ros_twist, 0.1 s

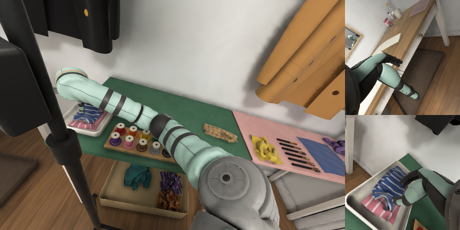R 678 -279 81, 12 7 -99, 59 -81 2, 40, tips 13 13 104, 17 66 106, 3 66 105. L 666 221 168, 0 0 -100, -99 -16 0, 81, tips 13 10 103, 18 -89 104, 3 -89 105. Base. Head -55 30. Camera 214 -74 498, 31 -71 -63, -78 -57 26

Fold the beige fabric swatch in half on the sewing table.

right_twist: {linear: {x: -0.028, y: -0.074, z: 0.037}, angular: {x: -0.07, y: -0.05, z: 0.00}}
right_gripper: {position: 0.040}
right_thumb: {thumb_x: 0.000, thumb_y: 0.000, thumb_z: 0.000}
right_index: {index_x: 0.000, index_y: 0.000, index_z: 0.000}
right_middle: {middle_x: 0.000, middle_y: 0.000, middle_z: 0.000}
left_twist: {linear: {x: 0.000, y: 0.000, z: 0.000}, angular: {x: 0.00, y: 0.00, z: 0.00}}
left_gripper: {position: 0.081}
left_thumb: {thumb_x: 0.000, thumb_y: 0.000, thumb_z: 0.000}
left_index: {index_x: 0.000, index_y: 0.000, index_z: 0.000}
left_middle: {middle_x: 0.000, middle_y: 0.000, middle_z: 0.000}
cmd_vel: {linear: {x: 0.000, y: 0.000}, angular: {z: 0.00}}
head: {pan: 0.00, tilt: 0.00}
